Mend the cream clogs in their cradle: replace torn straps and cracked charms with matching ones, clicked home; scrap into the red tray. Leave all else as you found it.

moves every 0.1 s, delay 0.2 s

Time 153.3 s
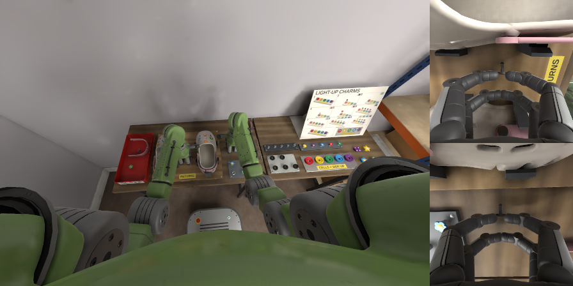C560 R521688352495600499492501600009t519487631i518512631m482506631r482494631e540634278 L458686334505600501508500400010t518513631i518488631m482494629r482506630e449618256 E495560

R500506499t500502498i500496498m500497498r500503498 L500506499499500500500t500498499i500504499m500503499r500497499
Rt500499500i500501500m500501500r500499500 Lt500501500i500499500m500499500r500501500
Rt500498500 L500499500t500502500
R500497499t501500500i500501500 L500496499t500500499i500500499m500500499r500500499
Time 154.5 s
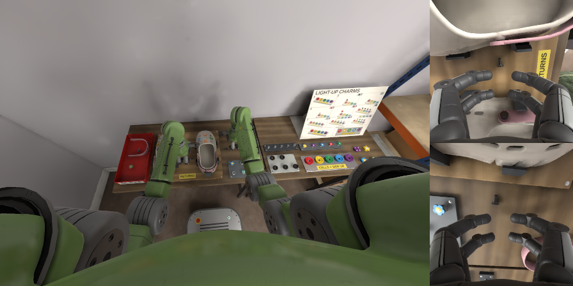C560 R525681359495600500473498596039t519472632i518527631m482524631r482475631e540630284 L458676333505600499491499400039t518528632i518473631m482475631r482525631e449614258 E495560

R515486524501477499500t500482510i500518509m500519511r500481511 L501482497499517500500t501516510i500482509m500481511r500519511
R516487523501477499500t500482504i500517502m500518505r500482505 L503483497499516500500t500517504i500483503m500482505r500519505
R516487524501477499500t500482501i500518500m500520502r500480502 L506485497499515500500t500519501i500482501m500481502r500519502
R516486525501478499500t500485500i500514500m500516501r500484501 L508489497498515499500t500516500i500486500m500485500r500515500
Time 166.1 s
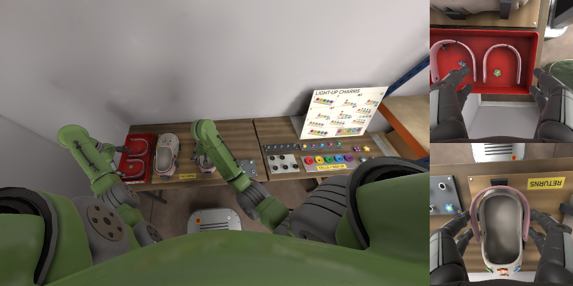C560 R488670327501600499400501494098t519441647i518555647m482556647r482441647e532628268 L382665321517599501508500400106t518560646i518438647m482439647r482560647e425611265 E495560

R501502500t500499500i500501500m500501500r500499500e500502500 L532489526500500501500t500494500i500511500m500511500r500488500e510486508
Rt500499500i500501500m500501500r500499500 L536490529t500496500i500511498m500511498r500488495
Rt500498500i500502500m500502500r500498500 L537490529500500501500t500496500i500511495m500511494r500488491
R501498498t500498500i500502500m500502500r500498500 L537490529500500501500t500494500i500512489m500512489r500487486
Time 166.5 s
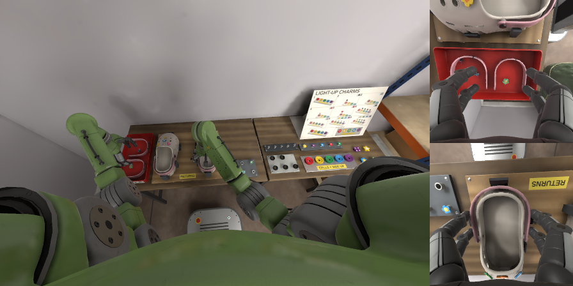C560 R488672327500600499400500494101t519440647i518557647m482558647r482440646e532630268 L392661329516599501508500400084t518550646i518450647m482451647r482548647e428609267 E495560

R501493499t500495500i500507500m500506500r500495500 L537489528500500501500t500492496i500513485m500513485r500488488
R501484499 L536490525501500501500t500491493i500511488m500511489r500489492
R502477499500501501500t500505499i500497499m500498499r500504500 L535492521501500501500t500491490i500510494m500510494r500490497
R505475499500504501500t500513499i500489499m500490499r500512500 L534495512500500501500t500489487i500510498m500510498r500490499
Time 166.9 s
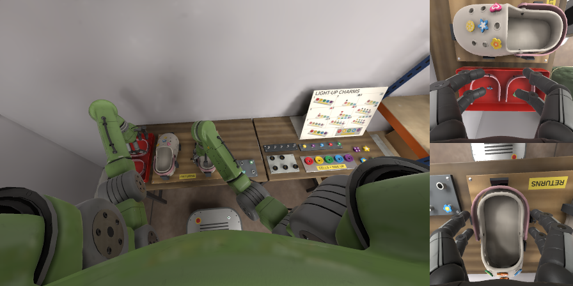C560 R488669327501600500400501494111t519435647i518563647m482563647r482435646e532629268 L408657342513599501508500400056t518541643i518469632m482469632r482529631e433604273 E495560

R511478500500508500500t500514500i500489500m500489500r500512500 L533496505500500501500t500490491i500511500m500511500r500495500
R519486501500513500500t500510500i500488500m500488500r500512500 L532497501t500492495i500505500m500505500r500495500
R525493502500517501500t500505500i500487496m500487498r500512499 L532498499t500494498i500505500m500505500r500496500
R528497503500520501500i500488494m500488495r500513495 L532498499501500501500t500493499r500497500e511504495
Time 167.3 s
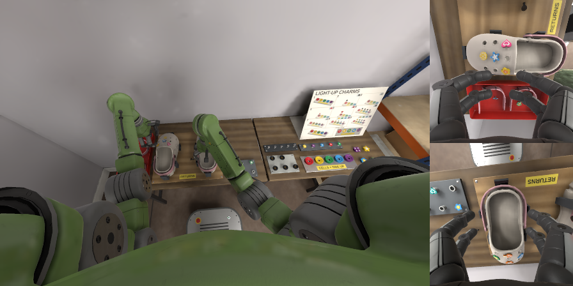C560 R490661327500600500400500502089t519448647i518553646m482554647r482446646e532625268 L420655346512599500508499400035t518529632i518479631m482479631r482521631e437603273 E495560

R529499503500521501500t500504500i500488488m500488489r500513490 L532499499t500494500e511508496
R529499503499521500500t500506498i500488487m500487486r500513485 L531501497t500495500e510509496
R529499505499522500500t500508495i500488491m500489489r500511489 L530502495500500500500t500495500e509507495
R530499512499525501500t500509491i500489495m500489494r500511493 L528504492500500501500t500499499i500503499m500503499r500496499
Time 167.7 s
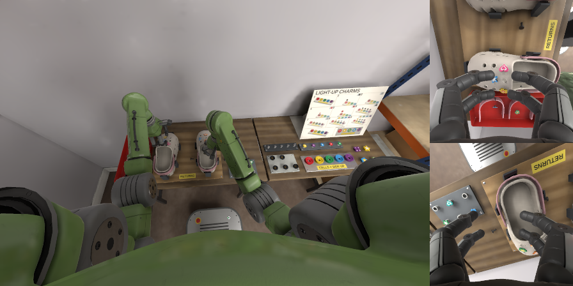C560 R503659329498600500406498534064t519454646i518535636m482535637r482464637e537625265 L435654346510599501508500400024t518521631i518482631m482482631r482518631e442605270 E495560

R530500521500528501500t500510488i500490499m500490498r500510498 L527507490t500499500i500500499m500501500r500499500
R531501531499533501500t500511489i500494499m500489499r500511499 L527507489t500499500i500499500m500499500
R530503536499536501500t500509493i500494500m500495500r500505500 L527509489500500500500m500499500r500502500
R524507534499535501500t500508497i500495500m500495500r500505500e501502517 L525515487499500501500e507511488
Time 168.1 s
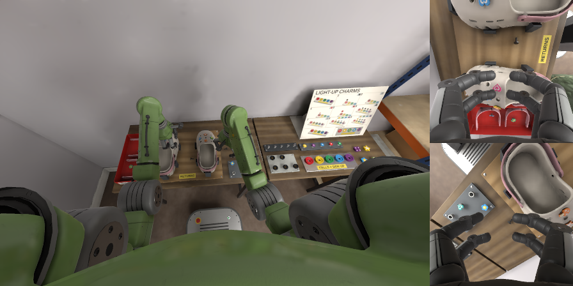C560 R516659338496600499427497569039t519467634i518523631m482523631r482477631e540625270 L446657343509600502508501400021t518519630i518483630m482483630r482517630e446607266 E495560

R515513527499532501500t500508499i500496500 L523522485r500501500
R506521518499528501500t500507500 L519531483500500501500
R499526511499524501500 L514537483
R496529507499520501500t500504500 L509536487
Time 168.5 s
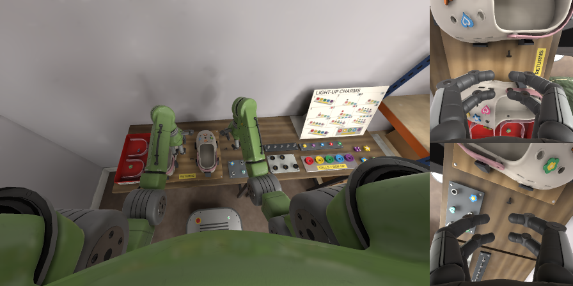C560 R523665349494600499467499594025t519477631i518518631m482518631r482481631e540627278 L456666337507600501508500400021t518518631i518482630m482482630r482518630e448612259 E495560

R496529506500517500500t500501499i500497499m500497499r500503499 L504531493500500500500
R497529503500511500500t500503498i500493497m500493497r500507497 L501523497
R498527501501506500500t500501499i500499499m500499499r500501499 L500514499
R499520499t500501501i500502501m500502501r500498501
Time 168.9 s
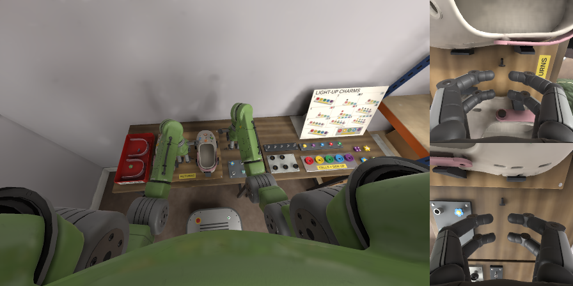C560 R521677352493600499490501600019t519481630i518516630m482516630r482484630e540632279 L458679334507600500508500400021t518518630i518482630m482482630r482518630e449617256 E495560

R500512499 L500501499
Rm500503501
Ri500501500
hold
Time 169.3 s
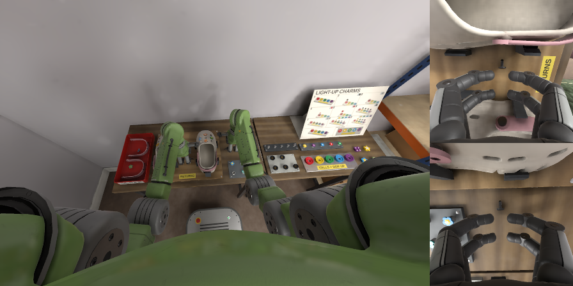C560 R521683352493600500492500600020t519481631i518517631m482517631r482483630e540634278 L458681334507600501508500400021t518518630i518482630m482482630r482518630e448618256 E495560

R500500499
hold
hold
hold
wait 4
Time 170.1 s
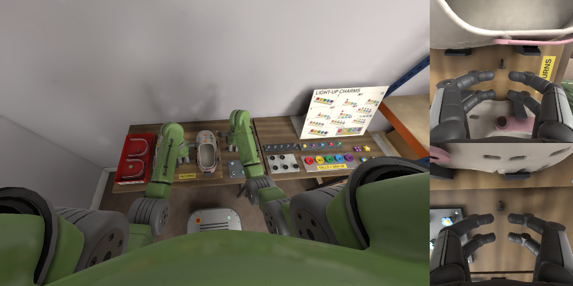C560 R521684352493600500492500600020t519481631i518518631m482518631r482482631e540634278 L458681334507600501508500400021t518518630i518482630m482482630r482518630e448618256 E495560

Re500487501
Re500487501
Re500487501
Re500487501
Re500487501
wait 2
R499504499500499500500t500503499i500498500m500498500r500502500 L499505499t500498500i500502500m500502500r500498500
R498510500500498500500i500497499m500497499r500503499 L499511499t500498499i500503499m500503499r500497499
R498516500499497500500i500498500m500498500r500502500 L500516498500499500500t500498500i500502500m500502500r500498500
R499518500i500498499m500498499r500502499 L500518498i500502499m500502499r500498499
R499514499500499501500i500500501m500500501r500500501 L500515498t500497499i500505498m500504498r500495498
R500508499t500501500i500498500m500498500r500502500 L500508499t500501500i500501500m500501500r500499500
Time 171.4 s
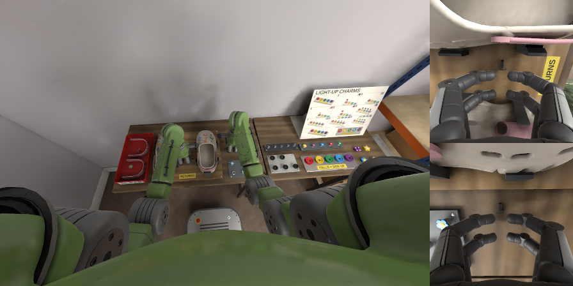C560 R520687353493600499490500599015t519484630i518516630m482516630r482484630e540634278 L458685334507600501508500400017t518516630i518484630m482484630r482516630e448619256 E495560

Rt500504501i500496501m500496501r500504501 L500503499t500498499i500504499m500504499r500496499
R500500499i500495500m500495500r500505500 Lt500497501i500502502m500502502r500498502
Rt500504500i500495500m500495500r500505500 Li500503501m500503501r500497501
Rt500499500i500499500m500495500r500505500 Lt500499501i500501501m500503501r500497501
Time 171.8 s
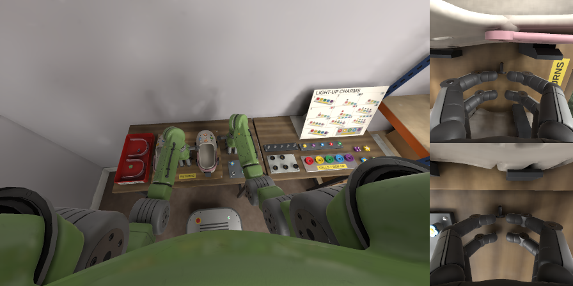C560 R520692353492600499489500599011t519486631i518513631m482514631r482487631e540635278 L458689333507600501509500400012t518515630i518487629m482487629r482513629e448621256 E495560

Ri500500499m500495500r500505500 Lt500502500i500499500m500504500r500495500
Rm500495500r500505500 Lm500505501
Rt500501499i500498499m500499499r500501499 Lm500505500r500495500
Rt500504498i500495498m500497498r500503498 Lt500499500i500501500m500500499r500499500
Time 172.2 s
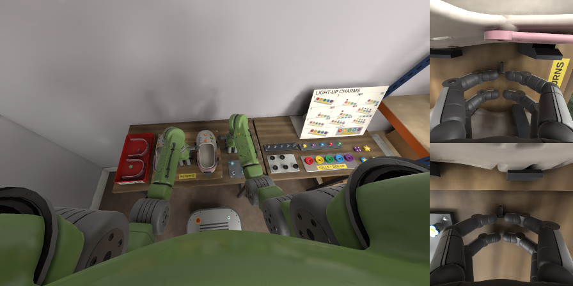C560 R520692353492600499489500599010t519486631i518513631m482508631r482492631e540635278 L458689333507600501509500400011t518514631i518487631m482491630r482509630e448621256 E495560

Ri500493498m500496497r500504497 Lt500496499i500505498m500502498r500497498
Rt500505498i500492497m500495497r500505497 Lt500497500i500502500m500503500r500498500
Ri500491496m500495497r500506497 Lt500499500m500501500r500499500
Rt500506497m500494497r500506497 Lt500497498i500504498m500503498r500497498
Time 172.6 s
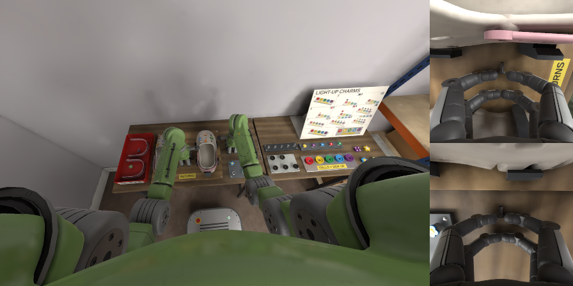C560 R520692353492600499489500599009t519487631i518512631m482507630r482494630e540635278 L458689333507600501509500400010t518514631i518487630m482492630r482507630e448621256 E495560

Ri500491495 Lt500495497i500507496m500506496r500493496
Li500508495m500507495r500493495
R500498499 L500497499t500494497m500507496r500493496
R500495498 L500493499500500499500
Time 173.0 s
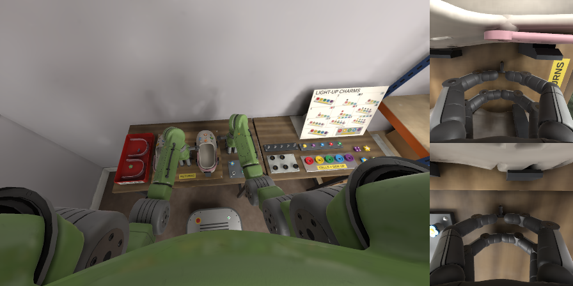C560 R520692353492600499489500599009t519487631i518512631m482506630r482494630e540635278 L458689333507600501509500400010t518513630i518487631m482494630r482506630e448621256 E495560

R499491496499500501500 L502487500498500495500
R497487491498500504500 L504482500495500489500
R494486485495502508500 L506478500491499482500
R492486479493503510500 L508478500488499478500
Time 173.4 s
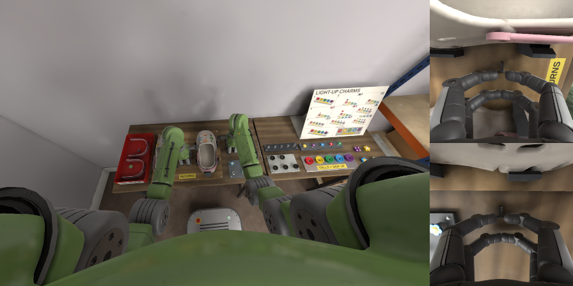C560 R520689352491600498489501599009t519487631i518512631m482506630r482494630e540635277 L459686333512599499509498400010t518513631i518487631m482494630r482506630e448618258 E495560

R491486476491503512500 L508482500490499481500
R490486475490503513500 L506487500493499486500
R490484478490503513500 L503493499496500492500
R490484482491502511500
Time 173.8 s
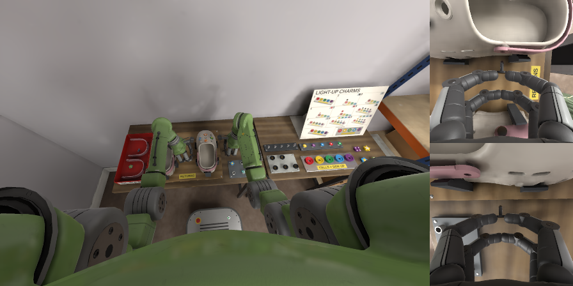C560 R517684344478597490492508599009t519487631i518512631m482506630r482494630e542635275 L462678333536593487507483402010t518513631i518487631m482494630r482506630e446614264 E495560

R491486490493502509500
R493490495495501506500
hold
hold
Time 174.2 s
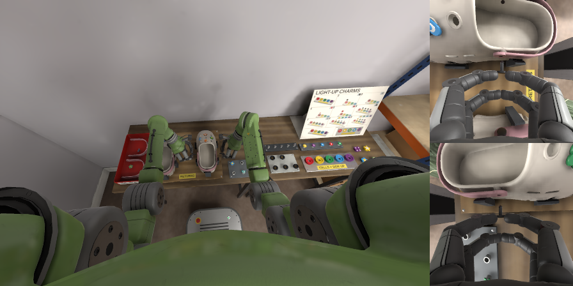C560 R512678337463591480493519598009t519487631i518512631m482506630r482494630e543635274 L463677333542589484506479402010t518513631i518487631m482494630r482506630e445613267 E495560

R500499500
hold
hold
hold
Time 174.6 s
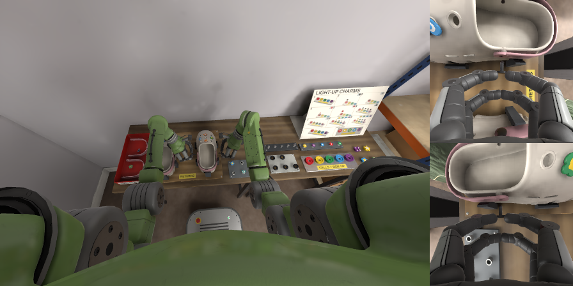C560 R511677336461589478493521597009t519487631i518512631m482506630r482494630e543634275 L463677333542589484506479402010t518513631i518487631m482494630r482506630e445613267 E495560

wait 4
R499500499 L501500499500499500500
R498500499 L502500500
R498499499500501500500 L503500500500499501500
R497499499 L503499500
R497499499 L503499499500499500500
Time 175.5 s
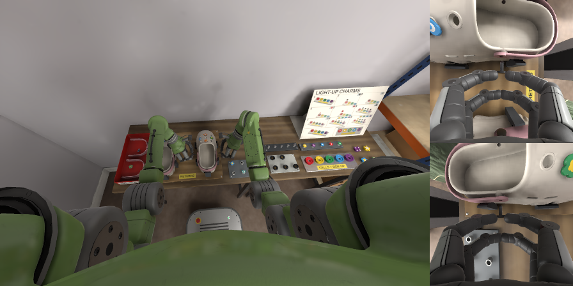C560 R510677337461589478493521597009t519487631i518512631m482506630r482494630e543634275 L463677333542589484507479402010t518513631i518487631m482494630r482506630e445613267 E495560

R496499499501500500500 L503499499
R495499498 L504500499
R494500498 L505500499
R495500498 L506500498
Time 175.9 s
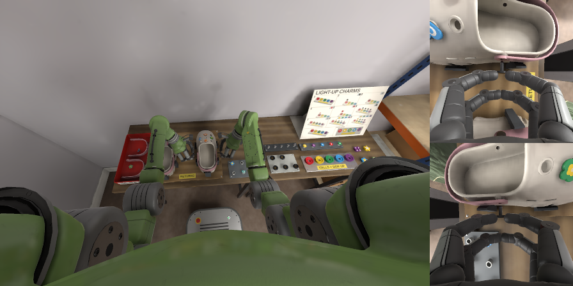C560 R509677337461589479494521598009t519487631i518512631m482506630r482494630e543634275 L464677333542589484508479403010t518513631i518487631m482494630r482506630e445613267 E495560

R495499498 L506499498
R494499498 L506499499
R494499499 L506499500
R496499499
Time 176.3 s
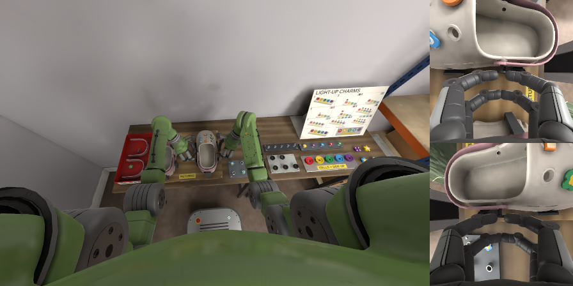C560 R507677336461589479494521598009t519487631i518512631m482506630r482494630e542635274 L467677333542589484508479403010t518513631i518487631m482494630r482506630e446613266 E495560

L502499499
hold
R500500499
hold
